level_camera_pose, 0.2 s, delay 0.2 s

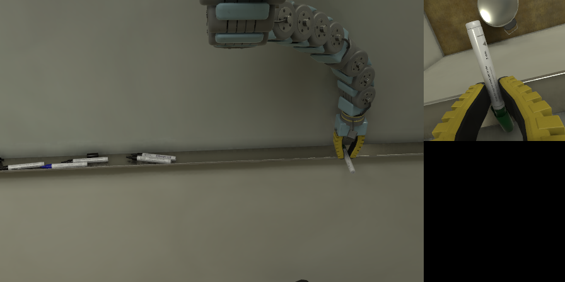R 398 1028 1404, 0 100 4, -100 0 -7, 12. Base. Camera 1041, 0 57 82, 100 0 0
R599757601500600504400500493012 B500500500

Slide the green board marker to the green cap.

R599757604500600503400501493009
